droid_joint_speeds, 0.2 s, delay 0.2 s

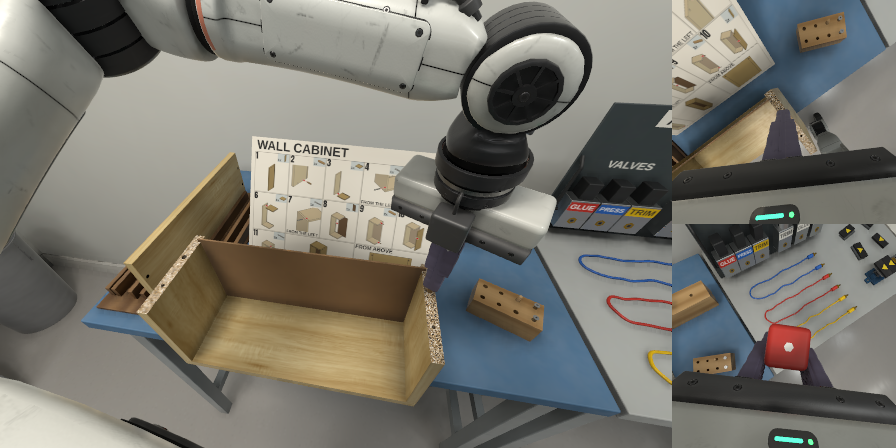R joints 108 73 -82 113 -104 100 -115, 479 -422 277, 43 -26 -86, -50 -86 0, 42. L joints 119 10 -100 100 111 -78 68, 395 -29 205, 13 -4 -99, -32 -95 0, 0. Torso joints 396. Base. Camera 148 27 503, 70 24 -67, 33 -94 0

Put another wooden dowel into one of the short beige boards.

[-0.01, 0.00, 0.00, -0.01, 0.00, -0.01, -0.01, 0.75, -0.05, -0.02, -0.08, 0.03, -0.07, 0.09, 0.03, 1.00, 0.001, 0.000, 0.000, 0.00]
